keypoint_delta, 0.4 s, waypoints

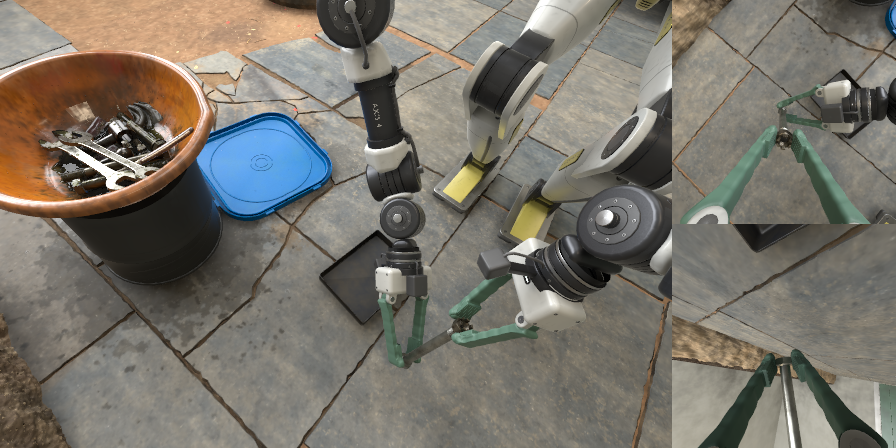R 177 633 137, 5 54 -84, 91 33 27, 23. L 229 481 148, -31 95 -9, 12 13 98, 23. Camera 747, 7 83 55, 100 -8 0

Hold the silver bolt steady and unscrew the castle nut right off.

R500499500520508506480493494 L500499500482493476516508525
